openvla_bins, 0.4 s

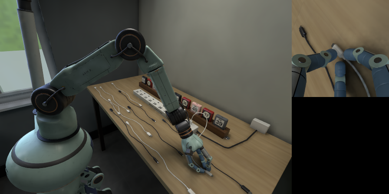R 250 301 593, 47 88 -11, -51 36 78, 14, tips 0 -15 147, 13 7 146, -13 7 147. Base. Camera 556, 3 -88 -48

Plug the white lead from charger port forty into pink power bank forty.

130 130 127 128 128 128 26 128 128 128 128 128 128 128 128 128 128 128 128
